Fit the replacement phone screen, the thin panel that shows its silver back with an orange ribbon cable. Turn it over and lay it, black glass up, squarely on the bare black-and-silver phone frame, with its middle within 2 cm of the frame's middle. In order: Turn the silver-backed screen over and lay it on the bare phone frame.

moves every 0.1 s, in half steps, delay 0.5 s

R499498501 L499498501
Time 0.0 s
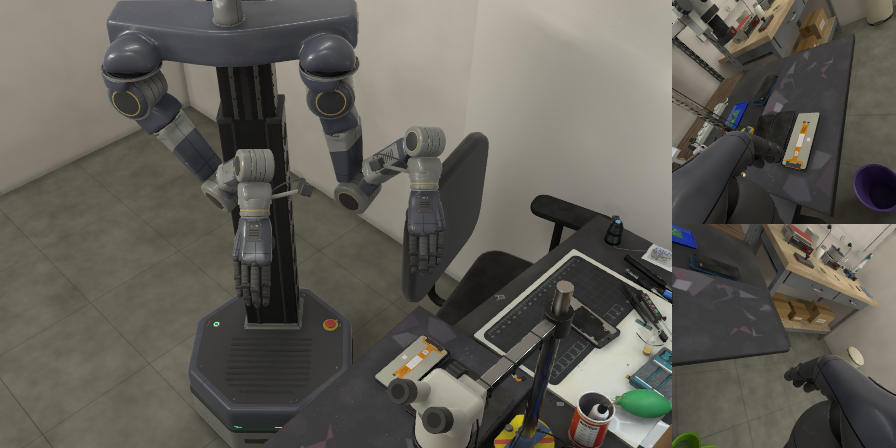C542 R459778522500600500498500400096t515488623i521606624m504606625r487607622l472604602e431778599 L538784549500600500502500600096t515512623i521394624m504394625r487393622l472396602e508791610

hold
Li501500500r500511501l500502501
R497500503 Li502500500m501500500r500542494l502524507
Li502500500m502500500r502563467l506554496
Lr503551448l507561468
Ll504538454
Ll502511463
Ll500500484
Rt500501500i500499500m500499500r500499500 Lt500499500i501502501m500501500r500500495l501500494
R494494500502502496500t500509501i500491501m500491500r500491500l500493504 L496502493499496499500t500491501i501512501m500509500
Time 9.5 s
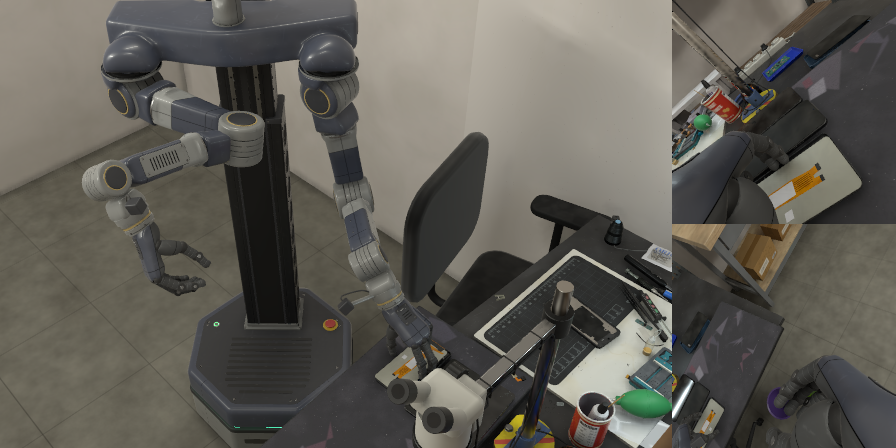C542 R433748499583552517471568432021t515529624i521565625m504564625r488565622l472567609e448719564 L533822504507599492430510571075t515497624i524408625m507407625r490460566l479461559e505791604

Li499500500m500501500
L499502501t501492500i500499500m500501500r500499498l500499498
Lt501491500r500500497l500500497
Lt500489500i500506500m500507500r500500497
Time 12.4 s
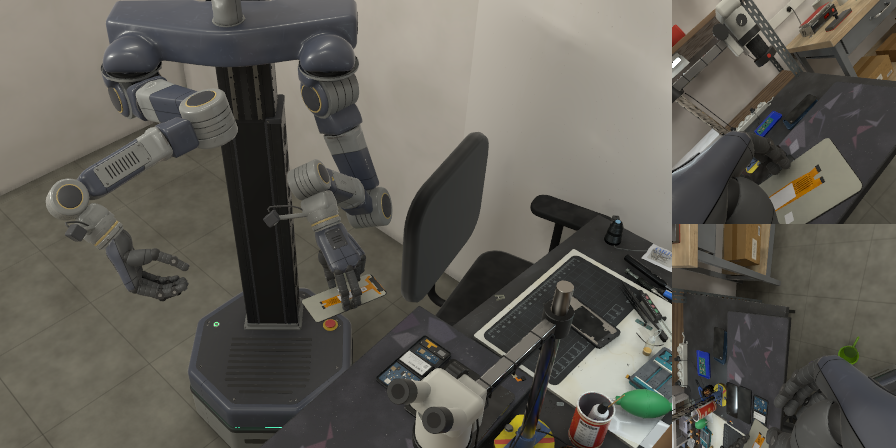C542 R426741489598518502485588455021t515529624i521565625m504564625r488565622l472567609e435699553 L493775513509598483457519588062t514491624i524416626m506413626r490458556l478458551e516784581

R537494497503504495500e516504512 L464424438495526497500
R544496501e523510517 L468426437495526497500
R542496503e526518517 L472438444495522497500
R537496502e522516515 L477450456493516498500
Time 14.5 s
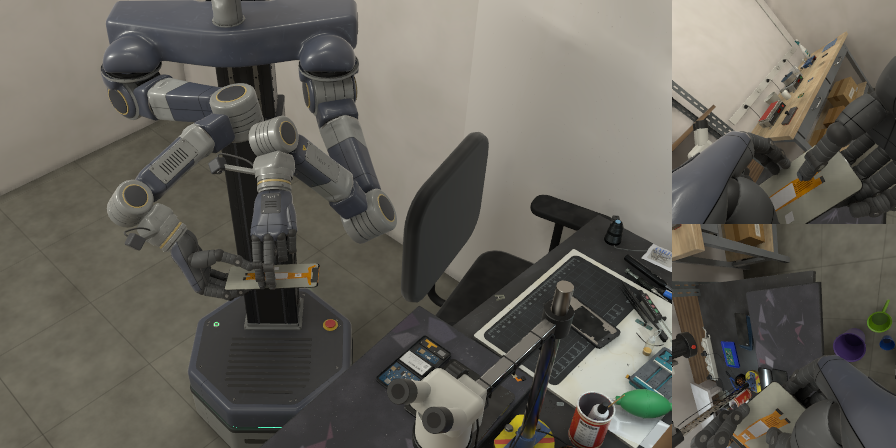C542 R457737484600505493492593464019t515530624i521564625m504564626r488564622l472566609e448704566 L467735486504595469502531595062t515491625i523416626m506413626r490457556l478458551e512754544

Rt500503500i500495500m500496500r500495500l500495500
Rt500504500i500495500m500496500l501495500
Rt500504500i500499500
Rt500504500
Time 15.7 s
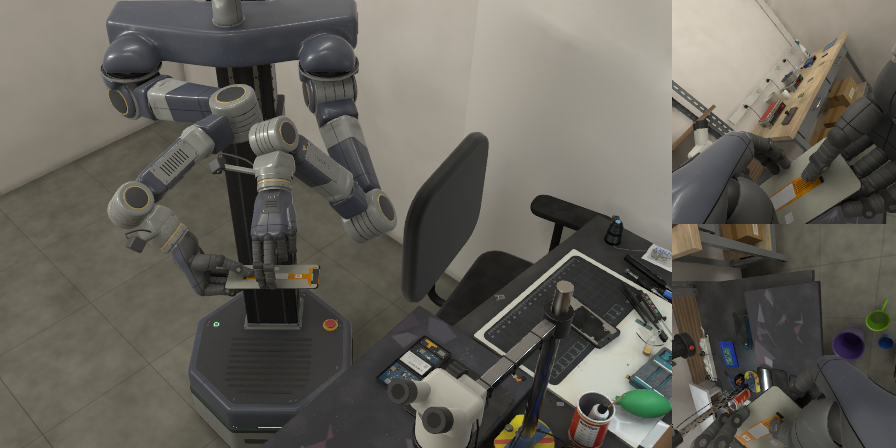C542 R457737484600506493492593465000t516540624i521553626m504551625r487548622l472549609e448704565 L467735486504595469502531595062t514491625i523416626m506413626r490457556l478458551e512754544

Lt500503500i500496500m500496500
Lt500504500i500495500m500495500
Lt500512500i500489500m500490500r500502503l500502504
Lt501510500m500492500r500503504l500501503
Li500493500r500502507l501502506
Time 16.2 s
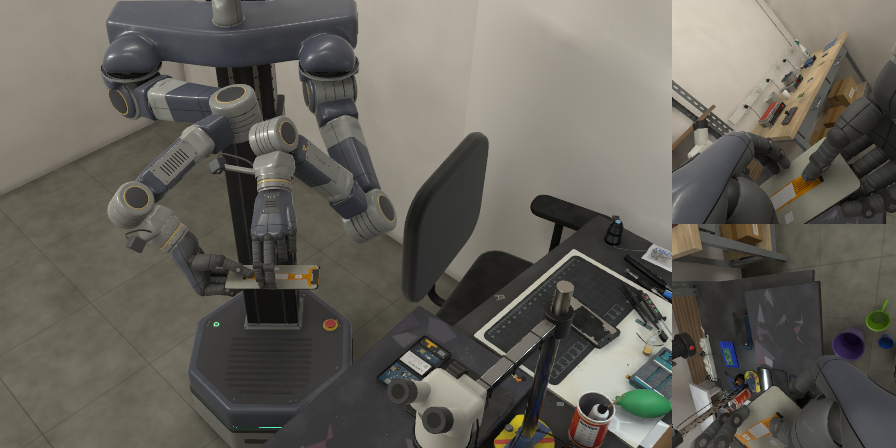C542 R457737484600506493492593465000t516540624i521552626m505550625r488547622l472549609e448704565 L467735486504595469502531595064t514493625i523415626m506412626r490457556l478458551e512754544

Ll501500503
Lr500500504l500500503
Ll500500502
L498496504r500500502
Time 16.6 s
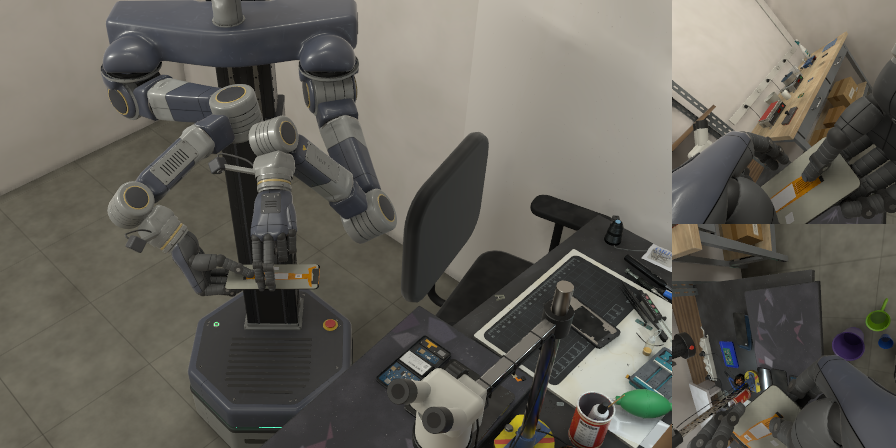C542 R457737484600506493492593465000t516540624i521552626m505550625r488547622l472549609e448704565 L467735486504595469502531595081t514501625i524406626m506404626r490458558l478460553e512754544

L498488507r500500502
R497498503497500500500 L496476511l501500501
R497498503480500502500 L495468512
R500498503460498503500 L496464514
R500498503437496505500 L499470511501502501500
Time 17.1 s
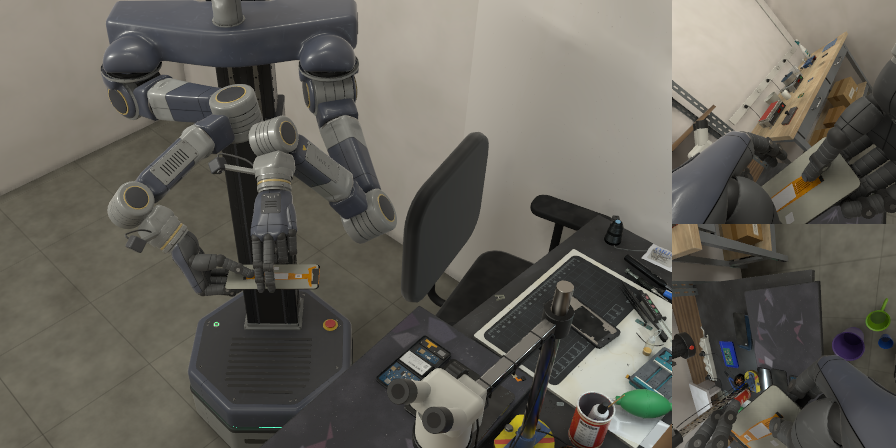C542 R457737484600506493492593465000t516540624i521552626m505550625r488547622l472549609e448704565 L467735486504595469502531595088t515505625i524401626m506401626r490460564l478460558e512753544

R500498503416494505500 L502480506502504506500
R500500503401494505500e522562528 L509494498505504512500
R497500503393494506500 L515504492509506516500
R497498503391494506500e501582510 L516510491510508520500
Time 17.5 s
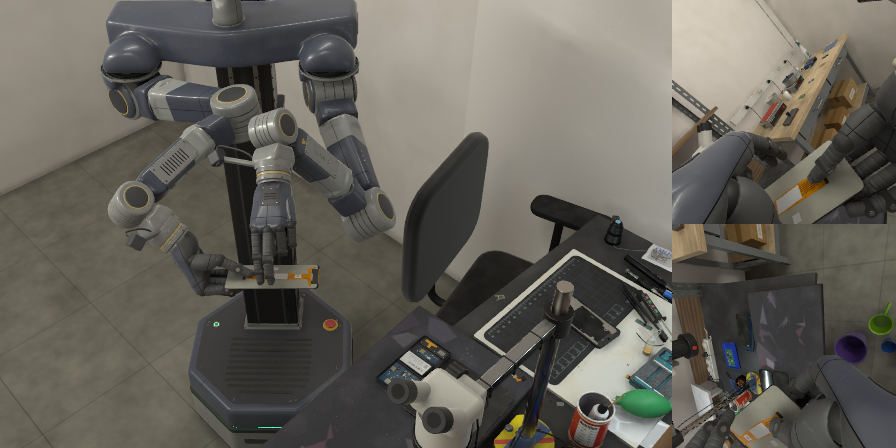C542 R457737484600506493492589455000t516540624i521552626m505550625r488547622l472549609e450707568 L467729487504595469502531595088t515505625i524401626m506401626r490460566l479460559e511749541

R497498503391494506500 L513508491507508520500
R497498503389494505500e474580480 L515508492509508519500
R497500503389494505500 L515508492509508519500
R497500503389494505500e450562453 L510508494507508517500
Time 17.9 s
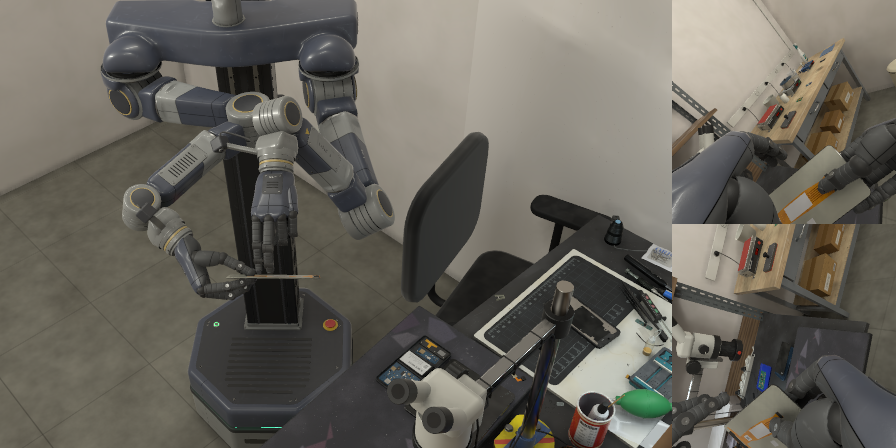C542 R458737484600506494492543410000t516540624i521552626m505550625r488547622l472549609e455720574 L468726488497596472503528596088t515505625i524401626m506401626r490460566l479460559e512749541

R497498503388492506500 L509506495506506513500
R496496501388492506500 L506502498504504507500
R497500503392494505500e419524427 L501502499502502506500
R497500503398494505500i498486494r500499499 L497508500
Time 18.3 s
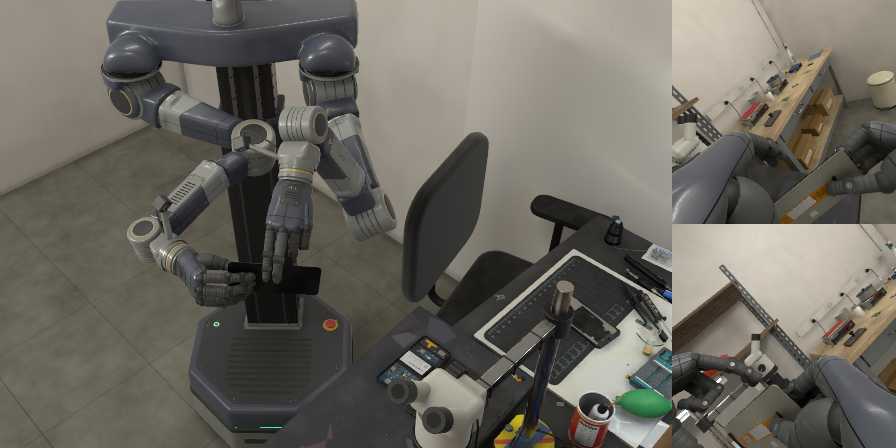C542 R458737484600507494497462408000t516540624i521552626m505550625r488547622l473549609e450737571 L471729486481596480506522597088t515505625i524401626m506401626r490460566l479460559e513753544

R497498503408496504500 L493514501
R497498505429496504500 L490520501
R498498504447496504500 L489526499
R498498504472498501500 L490528498
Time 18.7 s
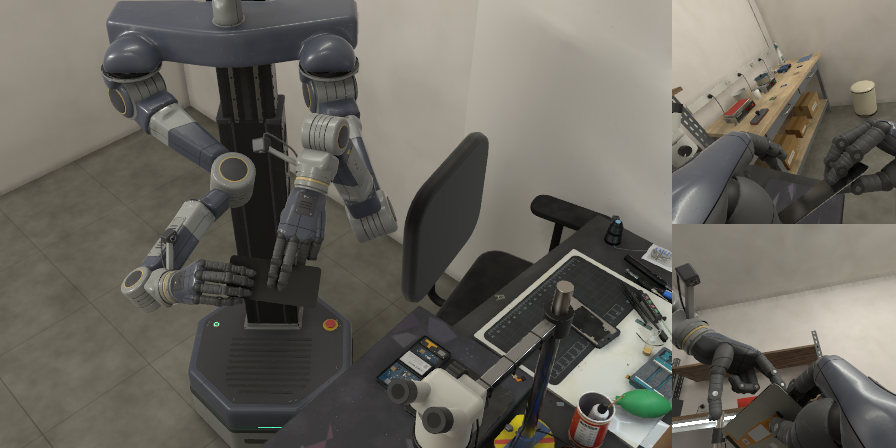C542 R457737484600507494504406466000t516540624i521552626m505550625r488547622l472549609e435746558 L473730484472595485508518598088t515505625i524401626m506401626r490460566l479460559e514755545

R498498504492500499500 L490524498
L493518501
L496512501
hold
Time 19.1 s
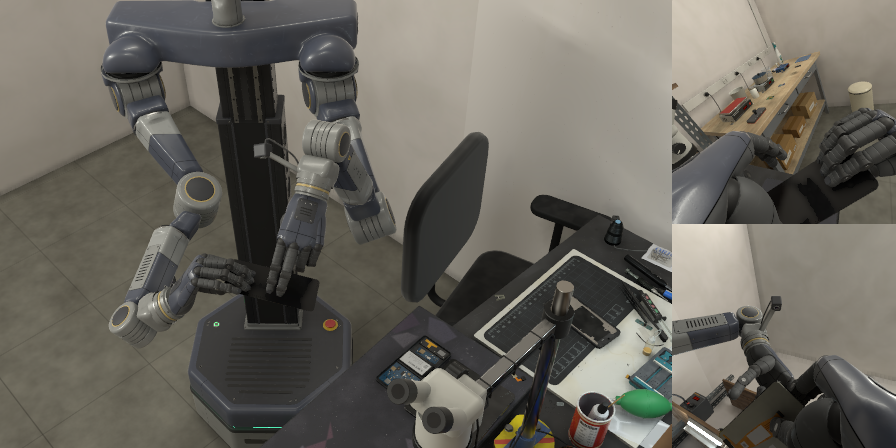C542 R457737484600506494507404527000t516540624i519553626m505550625r488547621l472549609e421746547 L472734484471594485508518598088t515505625i524401626m506401626r490460566l479460559e513758547

hold
hold
L499500499507504502500
L499500496514508504500
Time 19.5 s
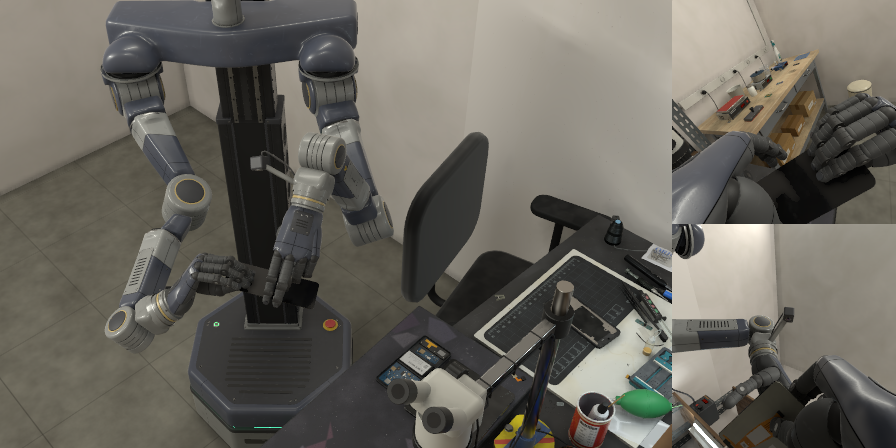C542 R457737484600506493508407535000t516540624i519553626m505550625r488547621l472549609e420745547 L470739483471594485508518598088t515505625i524401626m506401626r490460566l479460559e512761549

L499500496517510504500
Rt500519493i501485494r500500501 L499500496514510504500
L499500499508506503500
hold
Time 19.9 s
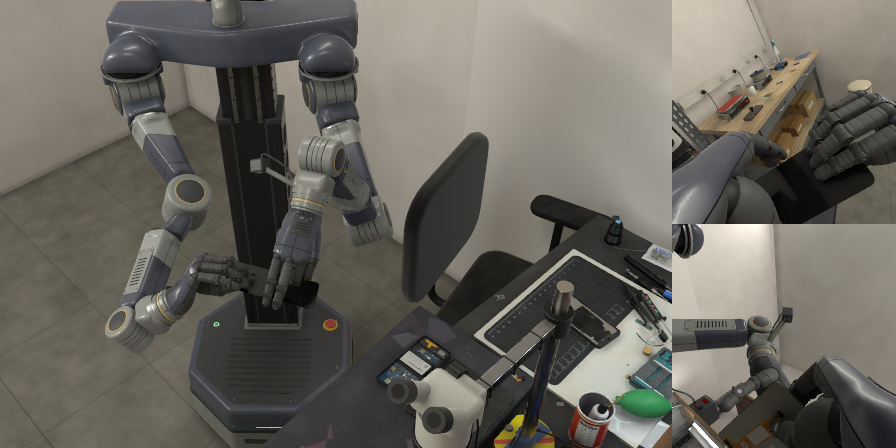C542 R457737484600506493508407535000t516540624i519553626m505550625r488547621l472549609e420745547 L470740483471595486508517598088t515505625i524401626m506401626r490460566l479460559e512761549

Rt500519492i499487495r501497498
hold
Lt500496500i500502500m501503500
L500500500499500499500t500489500i500510500m501511500
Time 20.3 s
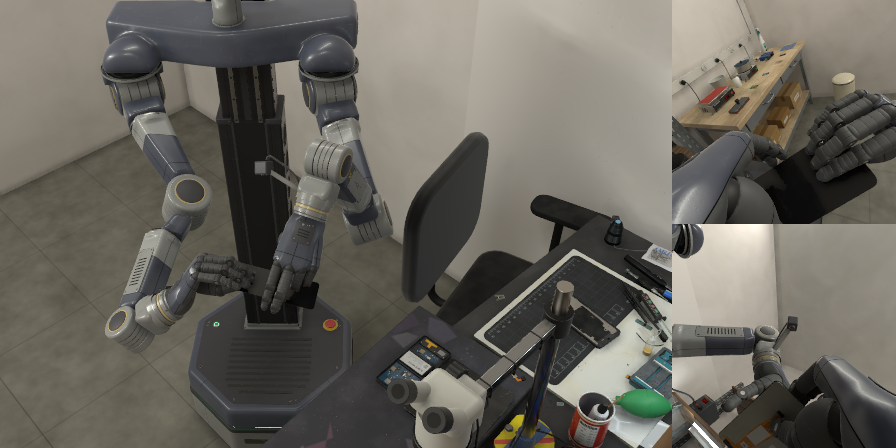C542 R457737484600506493508407535000t516540624i521552626m505550625r487548622l472549609e420745547 L470740482467595499515507599088t515505625i524401626m506401626r490460566l479460559e512758546

L501500501t500489500i500510500
L500500503500498497500t500490499i500509499m500511499
Lt500503500i500509500m500505500
Li500499500m500505500
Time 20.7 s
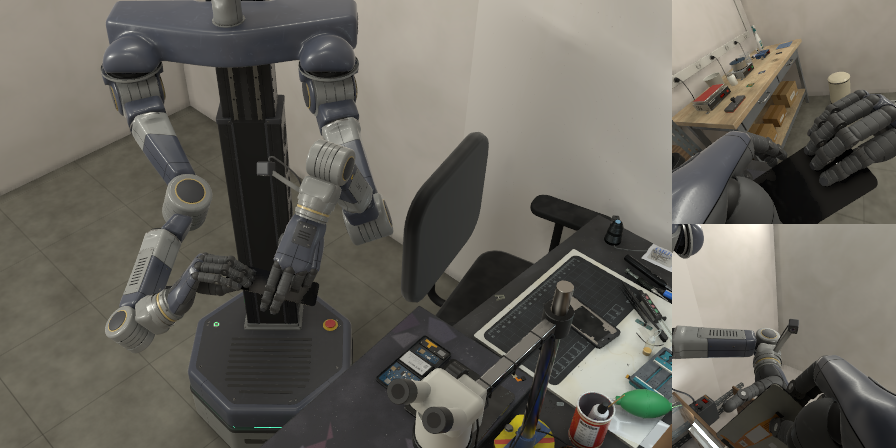C542 R457737484600506493508407535000t516539624i523552626m505550625r487548622l472549609e420745547 L470740482467594499515506599088t515505625i524401626m506401626r490460566l479460559e512758546

Lt500497500i500499500m500501500
Lt500489500i500501500m500502499r500500498l500500499
Lt500489500r500500497l500500497
Li500503500
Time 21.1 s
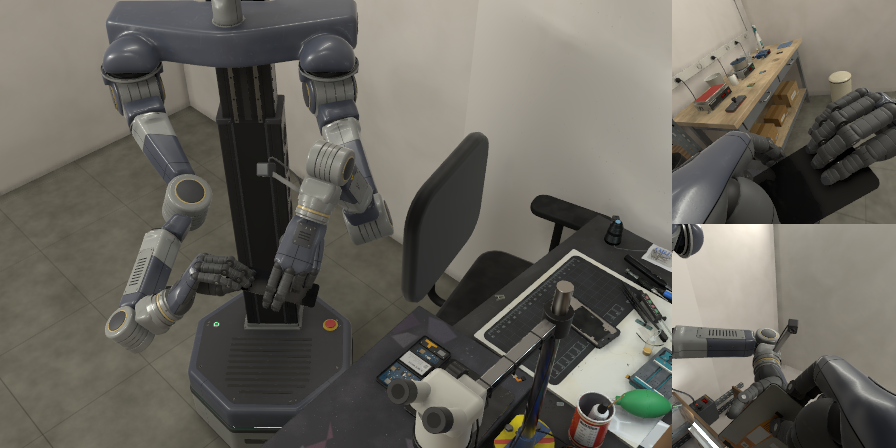C542 R457737484600506493508407535000t516539624i523552626m505550625r488548622l472549609e420745547 L471740482468595499514506599067t515495624i524412626m507412626r490460566l479460559e512758546

Li500504500m500501500r500500497
Lr500500497l501499498
Ll501499498
Rt500515494i498491496m500496498r500498499 Lt501493500r500500497l500499498
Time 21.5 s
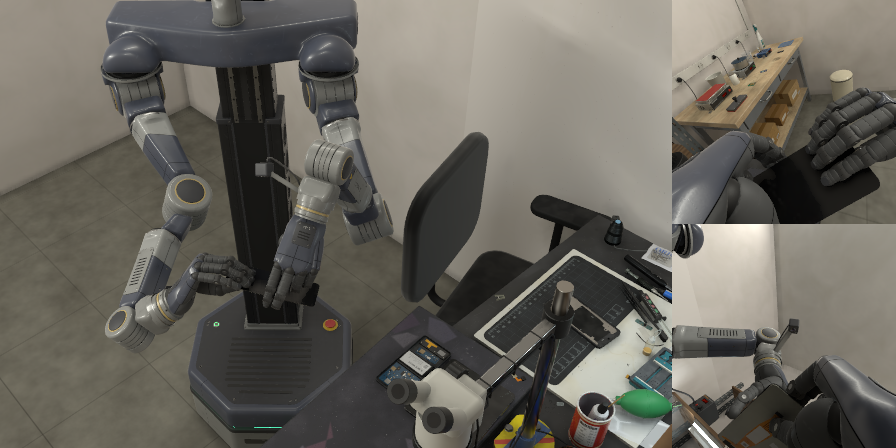C542 R457737484600506493508407535000t516539624i523552626m505550625r488548622l472549609e420745547 L470740482468595499514506599064t515494624i524413626m507417625r490460565l479460558e512758546

Rt500505498i499497499m500499499r500499500 Lr500499498l500499498
Rt500499500i500501500m500501500r500501500l500501500
Rt500498500i500502500m500502500r500502500l500503500
Rt500497500i501504500m500503500r500504500l500504500 Lr500499499
Rt500496500i501505500m500505500r500505500l500505500
Rt500489500i500515501m500512500r500513500l500515500
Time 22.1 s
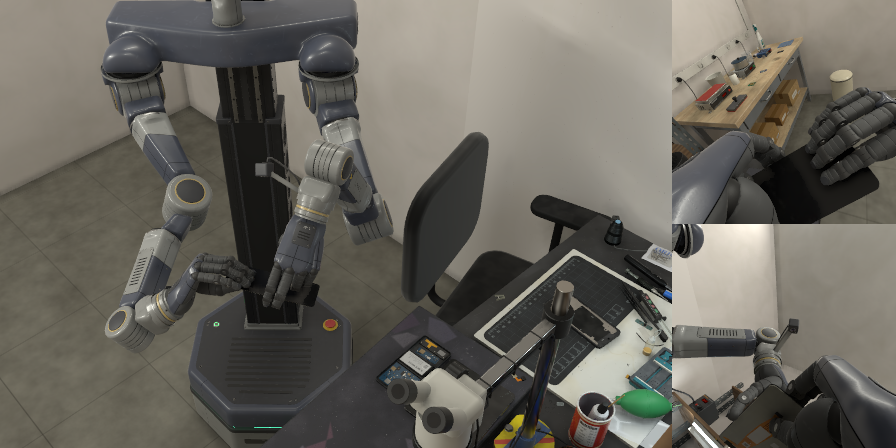C542 R457737484600506493508407535000t516539624i523551626m505550625r487548622l472549609e420745547 L470740482468595499514506599062t515493624i524414625m507418625r490460561l479459554e512758546

Rt500488500i499515500m500512500r500517500l500519500
Rt500492500i498511499m500513500l500515500
Rr500508500
Rm499504500
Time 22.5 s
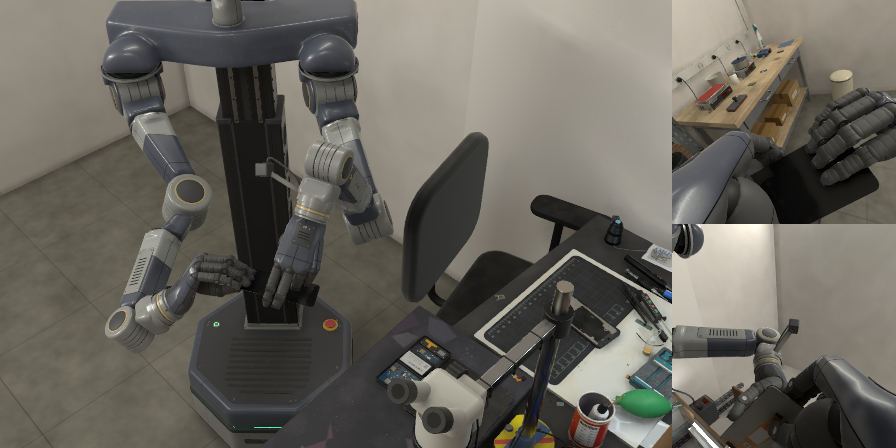C542 R457737484600506493508407535002t516536624i523554626m505552625r487550622l473552609e420745547 L470740482468595499514506599061t514493624i524414625m507418625r490459559l479459553e512758546

Rl500501500
hold
Rt499500500
Lt502494500i499504500
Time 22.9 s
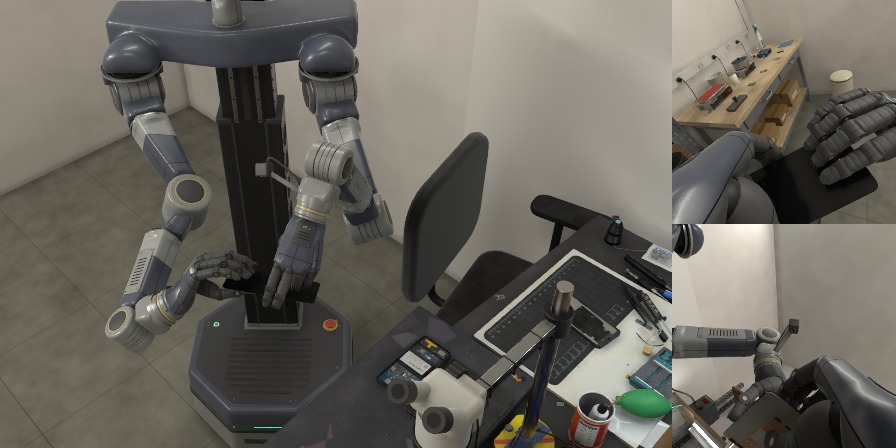C542 R457737484600506493508407535027t515525624i522569626m505565625r487567622l472570609e420745547 L470740482468595499514506599061t515492624i524413625m507418625r490458559l479459553e512758546

hold
R496498504 L503498503
R483496505 L520502498500492500500
R465492509 L543506497500484500500
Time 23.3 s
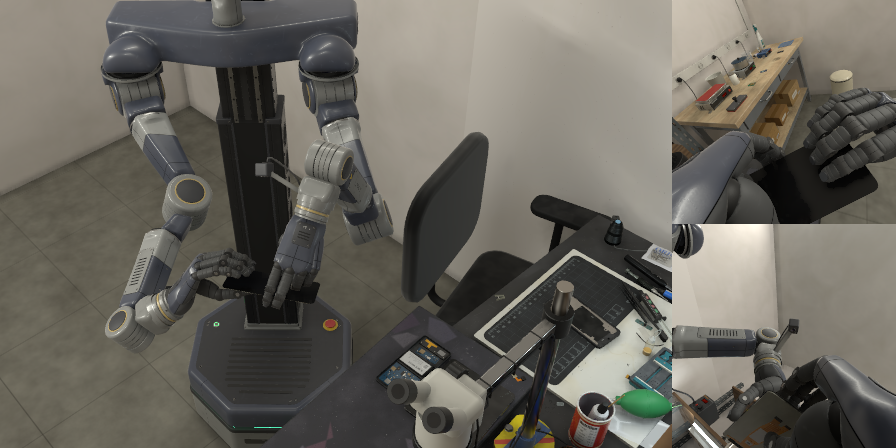C542 R457737484600506493508407535031t516524624i522570625m504569625r487570622l472572609e420745547 L470740482468595499514506599061t515492624i524413625m507418625r490458559l479459553e512758546

R444488512e479528503 L568512498501474499500e529510517
R431484516e461550508 L586518507503466497500
R424472522500500500500e457550509 L591524518503464497500
R426456531e464540511 L586528528503464497500
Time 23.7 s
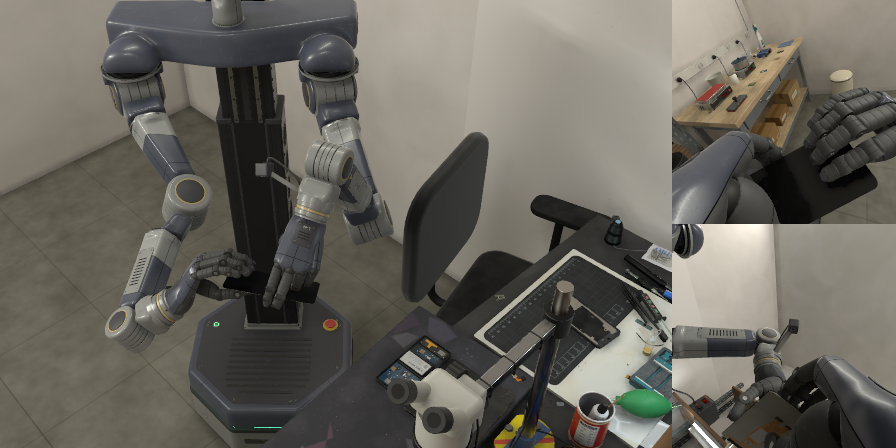C542 R457737484600506493508407535031t515524624i522570625m504569625r487570622l472572609e420745547 L471740482468595499514506599061t515492625i523414625m507418625r490458559l479459553e512758546

R447436539e479532513 L584528535502462496500
R472422544e491526514 L584530538502462496500
R489414547e492522512 L585530539503462497500
R493412546e484520509 L585530539503464497500
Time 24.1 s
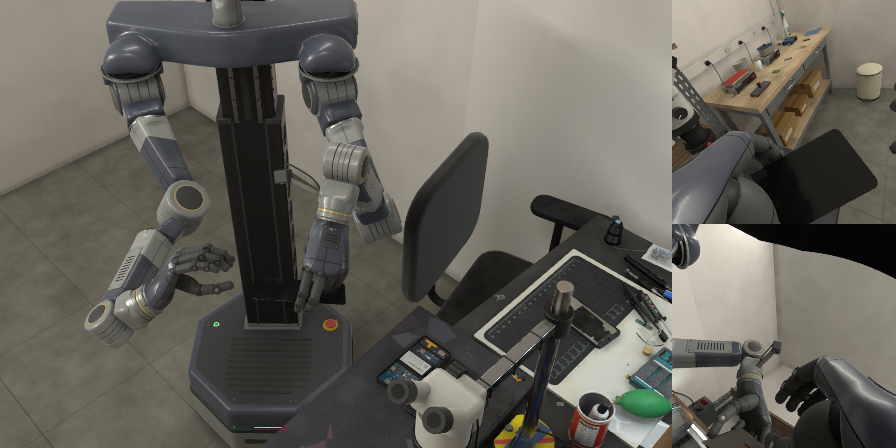C542 R444734486600506493508407535031t515524624i522570625m504569625r487570622l472572609e414754549 L488744481470595493492505600061t516492625i523414625m507418625r490458559l479459553e519762552

R492412545e479514503 L585530539503464497500
R492412545e490500495 L584530540503462497500
R492412545 L582530542503462497500
R493414544 L582530542503464497500
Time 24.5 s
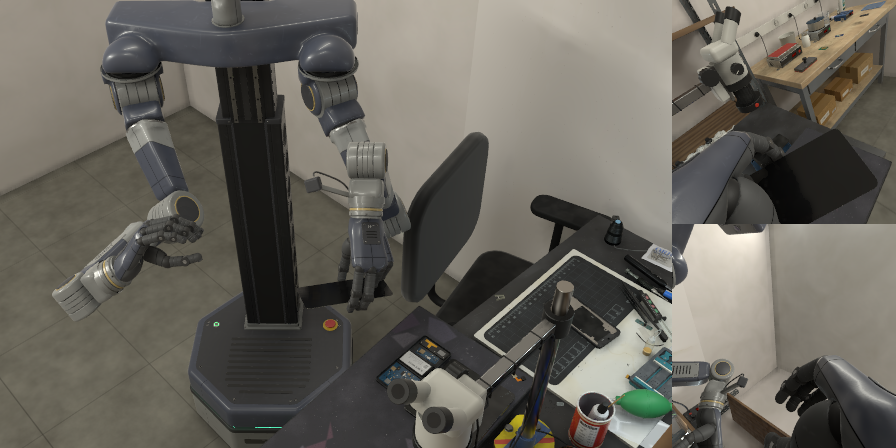C542 R434720494600506493509407535031t515524624i522570625m504569625r487570622l472572609e411760552 L507751488475596487464504593061t516492625i523414625m507418625r490458559l479459553e523769561

R493426538 L584530540503464497500t500494500
R495442531 L583530539502462496500
R496458522 L583530539502462496500
R495470515 L583532539503464497500
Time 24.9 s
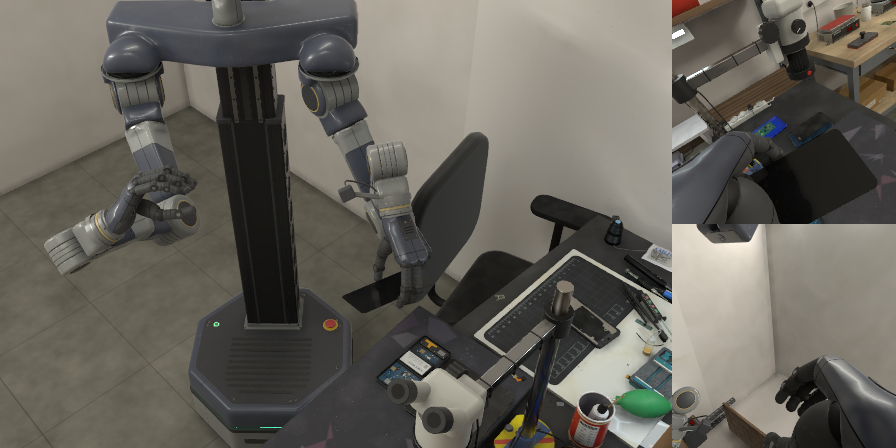C542 R433701504600506493508407535031t515524624i522570625m504569625r487570622l472572609e409761551 L526758497480596482439502579061t516492625i523414625m507418625r490458559l479459553e525775570

R495484510 L583532539503464497500
L584534538503462497500
L584534538503462497500e504504520
L584534535503462497500e506502519
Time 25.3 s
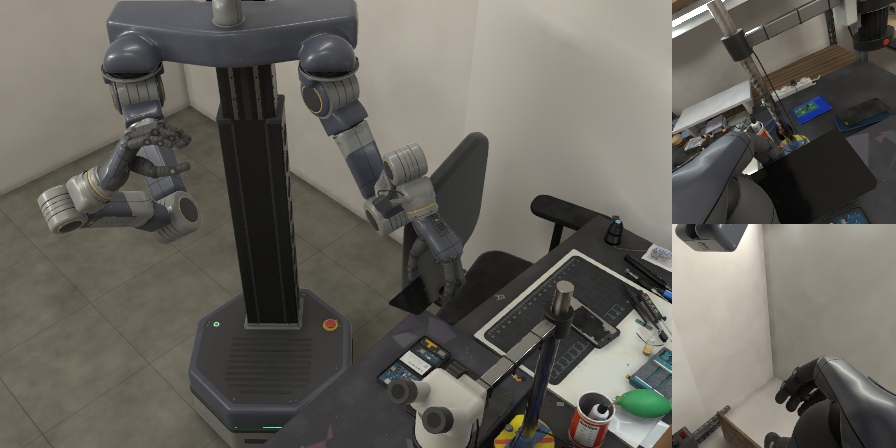C542 R432687511600506493508407535031t515524624i522570625m504569625r487570622l472572609e410758549 L543764504487597479422502562061t515492625i523414625m507418625r490458559l479459553e524778576

L584534535502462496500e505502512
L584536535502464496500e507500507
L583536533503464497500
L583536533503462497500
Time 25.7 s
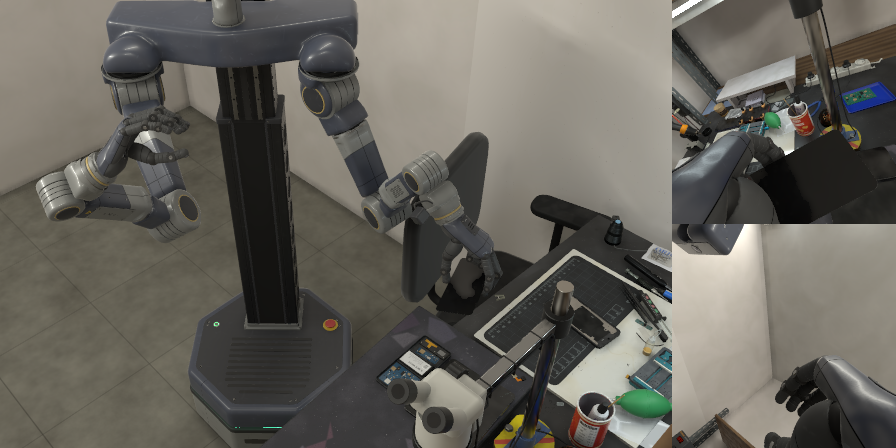C542 R432683513600506493508407535031t515524624i522570625m504569625r487570622l472572609e410756548 L562772512494598479408502538061t515492624i523414625m507418625r490458559l479459553e524781582

L584538532502462496500
L584538532502462496500
L584538532502462496500
L586536531502464496500
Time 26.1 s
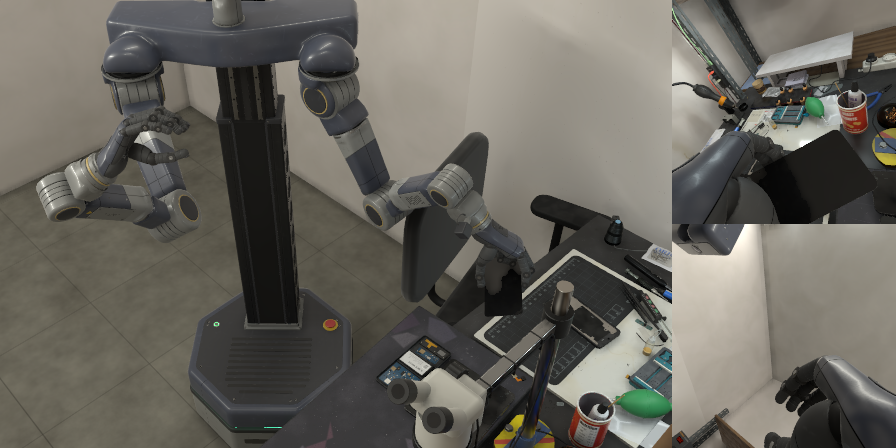C542 R432683513600506493508407535031t515524624i522570625m504569625r487570622l472572609e411756548 L584781520502598481400504507061t515492624i523414625m507418625r490458559l479459553e526781585

L586538531503464497500
L583538531503464497500e542462481
L574532526502466496500
L562526522502472496500
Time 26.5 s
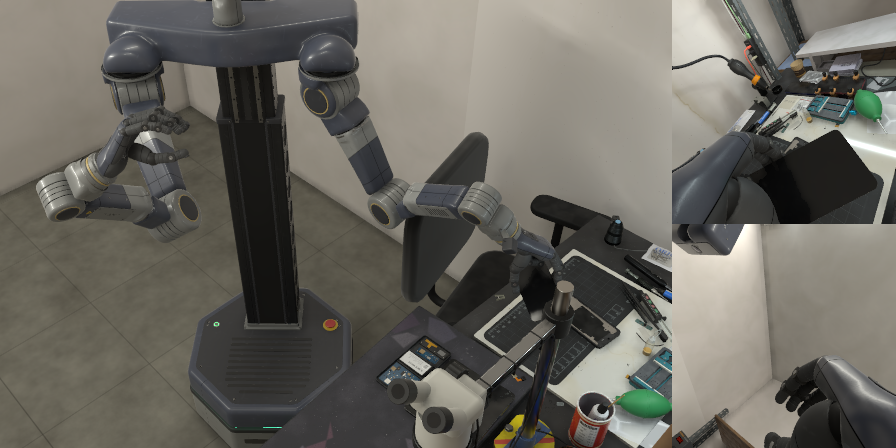C542 R432683513600506493508407535031t515524624i522570625m504569625r487570622l472572609e410756548 L603790527509598484403506478061t515492624i523414625m507418625r490458559l479459553e529778583

L546518518500480497500
L530510513500486497500
L515504508501492499500
hold
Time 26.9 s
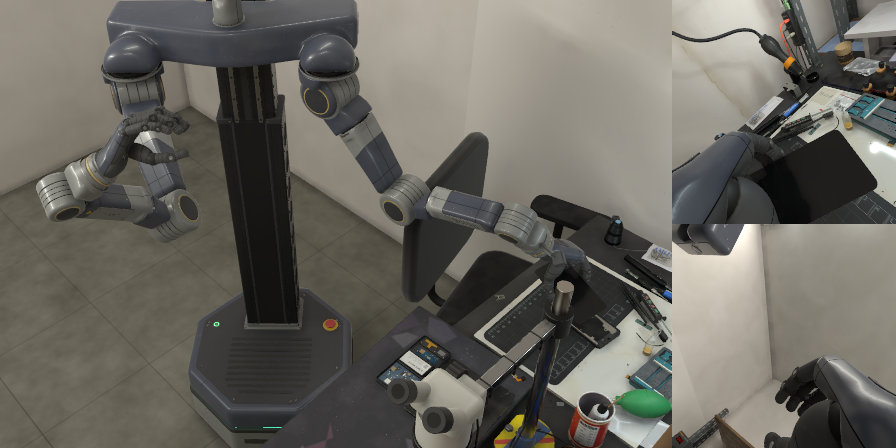C542 R432683513600506493508407535031t515524624i522570625m504569625r487570622l472572609e410756548 L623799534514598490412508453061t515492624i523414625m507418625r490458559l479459553e538771579

hold
hold
hold
L497512503
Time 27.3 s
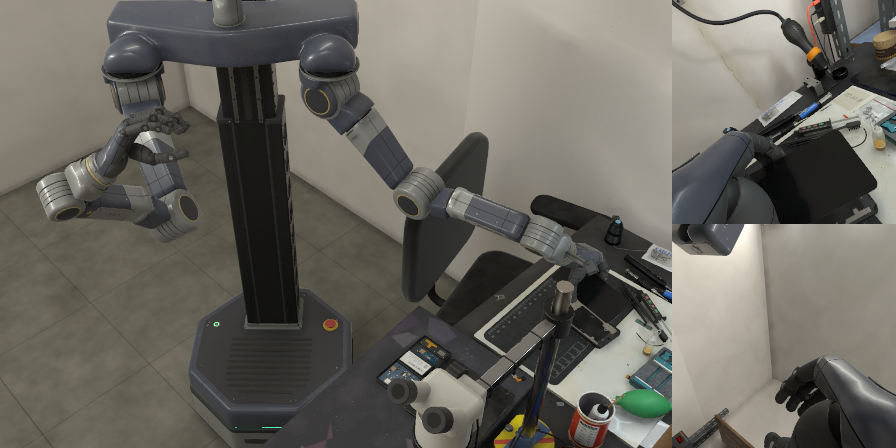C542 R432683513600506493508407535031t515524624i522570625m504569625r487570622l472572609e410756548 L632803537517598493420510441061t515492624i523414625m507418625r490458559l479459553e542765576

L497528503500498503500
L496546504
L496556504500498503500
L494564505501498504500
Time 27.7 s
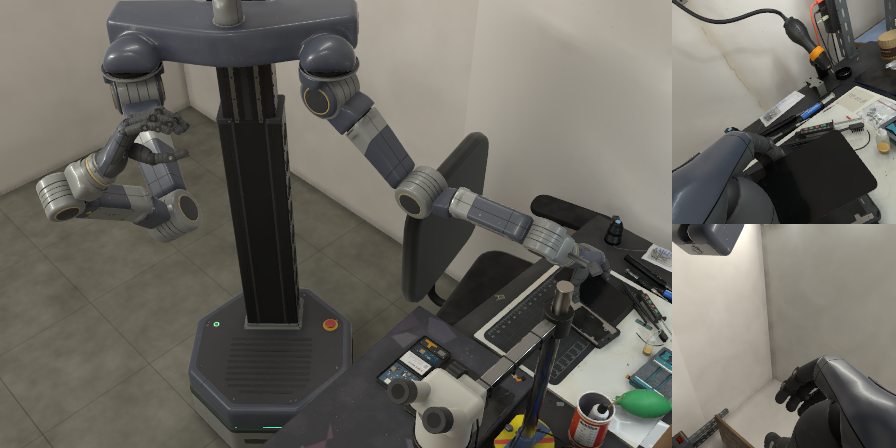C542 R432683513600506493508407535031t515524624i522570625m504569625r487570622l472572609e410756548 L632804537517598493420510441061t515492624i523414625m507418625r490458559l479459553e542765576

L496560504503498503500
L496544504
L497524503500500500500t499495500i500504500
L497512503
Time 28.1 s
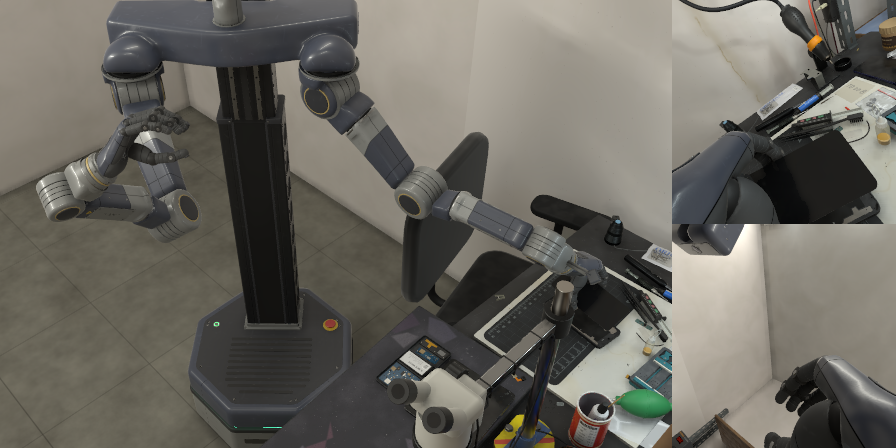C542 R432683513600506493508407535031t515524624i522570625m504569625r487570622l472572609e410756548 L632812538515599494420509440061t515492624i523414625m507418625r490458559l479459553e542765576

L497506503
L499502501
Lt502494500
hold
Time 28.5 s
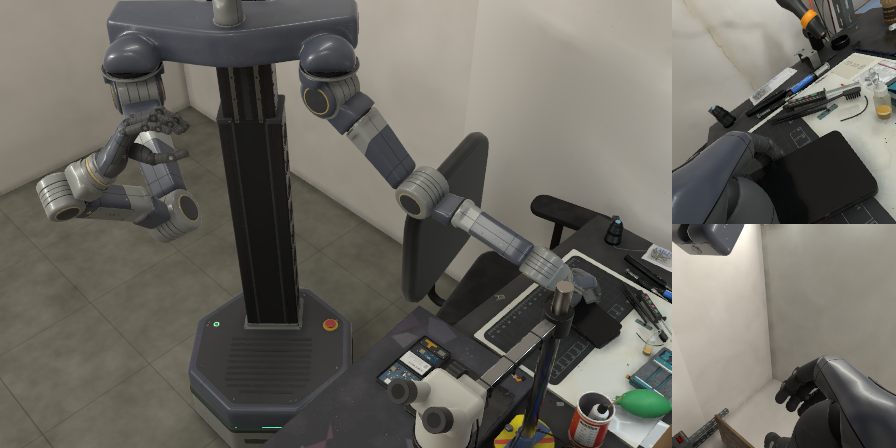C542 R432683513600506493508407535031t515524624i522570625m504569625r487570622l472572609e410756548 L632823538513599495421508439061t515492624i523414625m507418625r490458559l479459553e542764574

hold
L497500503
hold
L497502503
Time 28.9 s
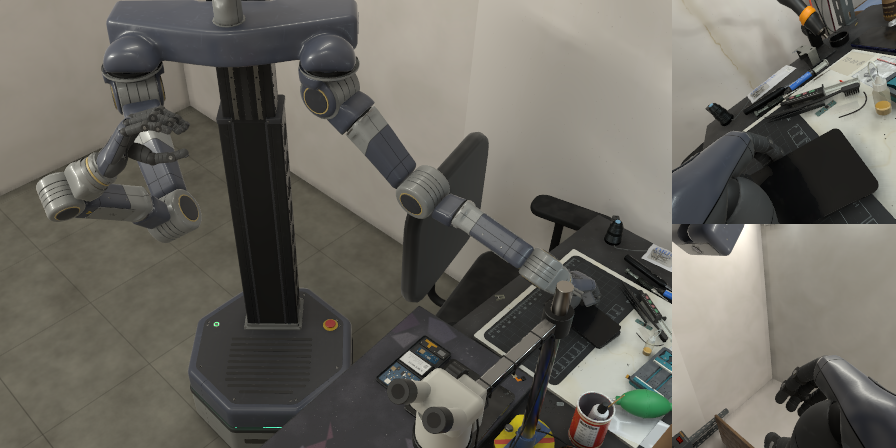C542 R432683513600506493508407535031t515524624i522570625m504569625r487570622l472572609e410756548 L632825538513599495421508439061t514492624i524414625m507418625r490458559l479459553e543763574

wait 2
Lt500497500i500502500
Lt499500500i500501500
Lt500502500i500499500m500498500
Lt500503500i500497500m500497500
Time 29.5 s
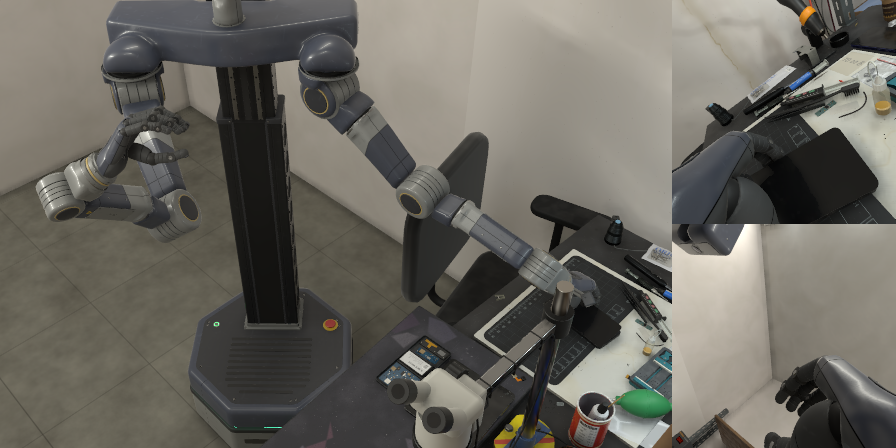C542 R432683513600506493508407535031t515524624i522570625m504569625r487570622l472572609e410756548 L632825538514599495421508439061t515492624i524414625m507418624r490458559l479459553e543763574

Lt501504500i500496500m500495500
Lt501509500i500492500m500488501r500500502l500501501
Lt501513500i500490500m500483501r500500503
L497500503t501513499i500494500m500484500r500500504l501502503
Lt501505499m500485500l501502503
Lt500499500r500500502l501502503
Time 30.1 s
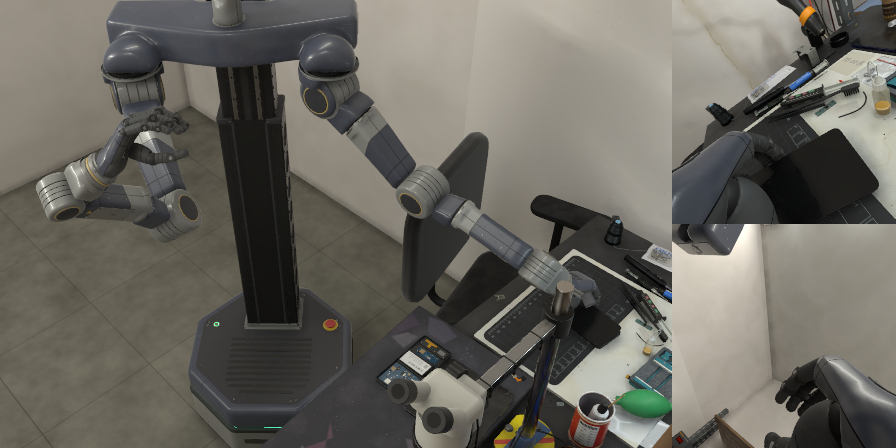C542 R432683513600506493508407535031t515524624i522570625m504569625r487570622l472572609e410756548 L632825538514599495421508439064t514494624i524412625m507417624r490458559l479459553e543763574

Lt500497500m499495500r500500502l500500502
Lt500496501m499498500l500500502
Lt500496501m499500500r500500502
Lt500496501m500502500r500501501l500500502
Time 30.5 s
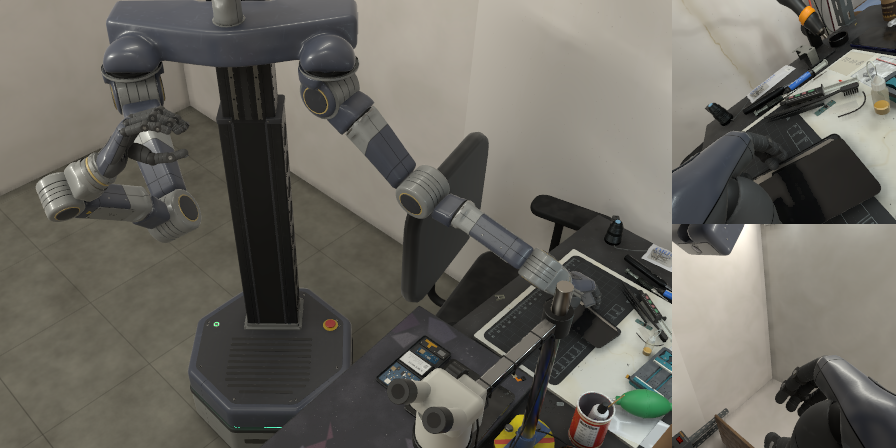C542 R432683513600506493508407535031t515524624i522570625m504569625r487570622l472572609e410756548 L631825538513599495421508439088t515506624i524402625m507404625r490458561l479460554e543763574

Lm500503500r500501501
R498496504 L500494503m500505500
R498484504e500484500 L499484501t499496500m500505500r500501501e501482499
R497468503e500466500 L499466501t499499500e501464499
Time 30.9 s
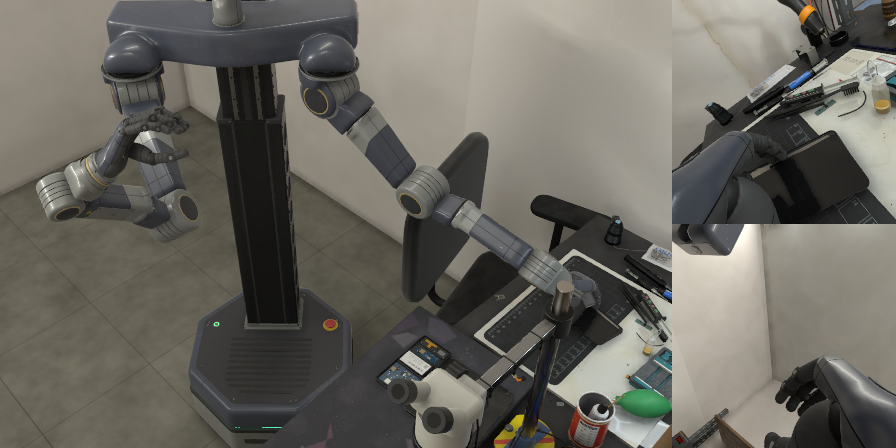C542 R432683513600506493508407535031t515524624i522570625m504569625r487570622l472572609e410756548 L631826538513599495421507439091t515505624i524402625m506396625r490459565l479461559e543763574

R497454503e499454499 L497452503t500501499e501456499
R497446503e499450496 L496444504e500458500
R497450503e499452496 L497446503t500502500e500458500
R497458503e499458499 L497456503e502456496
R497462503e500460500 L499458501e502456496
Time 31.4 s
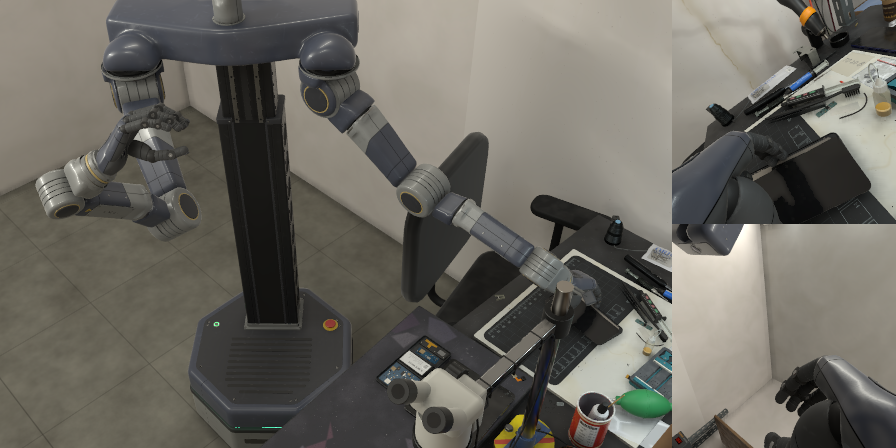C542 R432681513600506493508407535031t515524624i522570625m504569625r487570622l472572609e411755548 L632823538513599495421507439084t515501625i524402625m506401625r490460566l479461560e543762574

R497460503e500460500 L499458501e502456496
R497460503e500460500 L497458503e500456497
R498462504e499460501 L497460503e500454497
R498470504e500466506 L497468503e503452495
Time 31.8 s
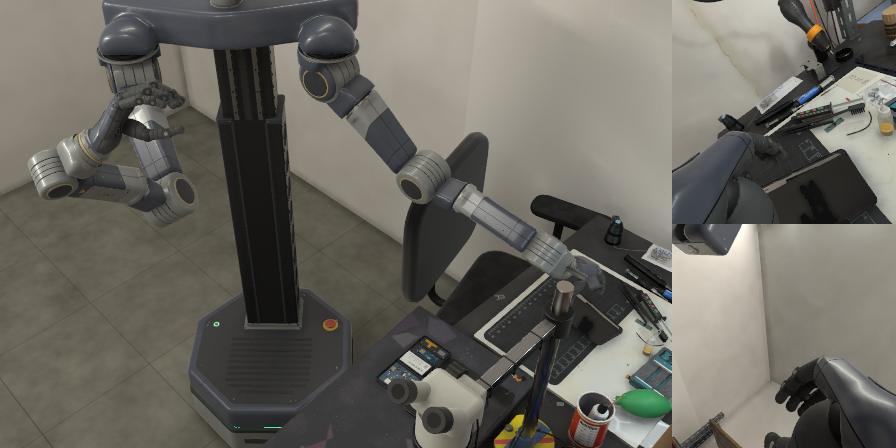C542 R432670513600506493508407535031t515524624i522570625m504569625r487570622l472572609e410744548 L632812538513599495421508439086t515504624i524402625m506402625r490460566l479461560e543753574

R497484503e500478503 L497482503e503466495
hold
R497498503
hold
